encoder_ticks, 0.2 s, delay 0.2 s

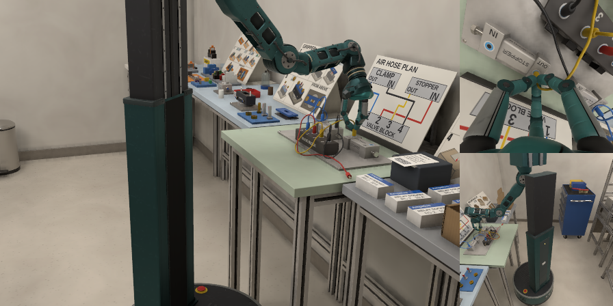R joints -53 34 64 -39 -99 -92, 423 342 87, -1 2 -100, -75 66 2, 1, tips 0 -7 152, 8 5 153, -8 5 153. Torso joints 791. Base. Camera 760 -1366 535, -40 86 -31, 90 43 1
1447,2437,2781,1599,921,1001,1,0,-7,152,8,5,153,-8,5,153,791,0,0,2048

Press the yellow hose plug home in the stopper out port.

1446,2439,2764,1601,928,1008,0,0,-1,149,-1,0,148,-1,0,148,791,0,0,2048
